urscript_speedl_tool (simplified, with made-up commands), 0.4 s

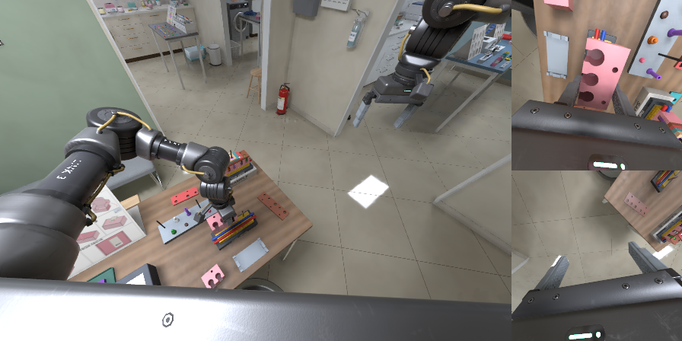R 358 304 420, 0 100 0, -100 0 4, 110. L -118 632 274, 0 100 0, -57 0 82, 54. Base. Camera 1619, 0 78 62, 100 0 0

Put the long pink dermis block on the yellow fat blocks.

right: speedl(in_tool([0.000, 0.000, 0.000, 0.00, 0.00, 0.00]), a=5)
right: rq_move(0)
left: speedl(in_tool([0.001, -0.001, 0.039, 0.00, 0.00, 0.00]), a=5)
left: rq_move(156)
set_base([0.000, 0.000, 0.000])
